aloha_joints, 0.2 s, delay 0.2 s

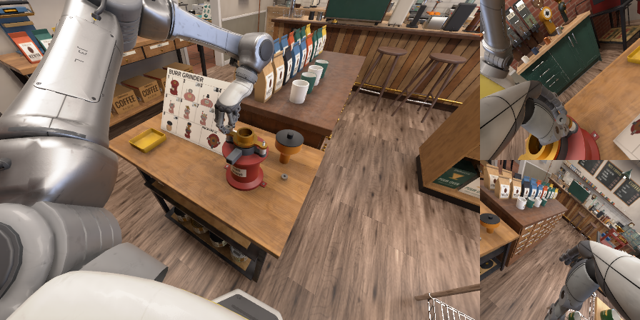R joints 16 107 31 108 -75 94 -150, 406 -389 444, 0 0 -100, 100 0 0, 104, tips 9 -10 133, 25 112 135, 7 113 135, -11 113 131. L joints 110 56 -120 80 -48 104 13, 552 269 211, 0 0 -100, 96 -28 0, 16, tips 16 -34 134, 26 -66 135, 8 -67 135, -11 -47 60. Torso joints 645. Base. Head 25 45. Camera 128 32 545, 64 30 -71, 42 -91 0
[1.925, 0.985, -2.088, 1.390, -0.838, 1.812, 0.226, 0.16, 0.016, -0.034, 0.134, 0.026, -0.066, 0.135, 0.008, -0.067, 0.135, -0.011, -0.047, 0.060, 0.271, 1.860, 0.545, 1.891, -1.306, 1.635, -2.616, 1.00, 0.009, -0.010, 0.133, 0.025, 0.112, 0.135, 0.007, 0.113, 0.135, -0.011, 0.113, 0.131, 0.645, 0.000, 0.000, 0.000, 0.433, 0.791]

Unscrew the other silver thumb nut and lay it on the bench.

[1.889, 1.156, -2.146, 1.435, -0.479, 1.520, 0.907, 0.01, 0.020, -0.066, 0.120, 0.023, -0.051, 0.130, 0.006, -0.049, 0.127, -0.011, -0.046, 0.061, 0.271, 1.856, 0.546, 1.894, -1.309, 1.638, -2.614, 1.00, 0.009, -0.010, 0.133, 0.025, 0.112, 0.135, 0.007, 0.113, 0.135, -0.011, 0.113, 0.131, 0.646, 0.000, 0.000, 0.000, 0.433, 0.791]
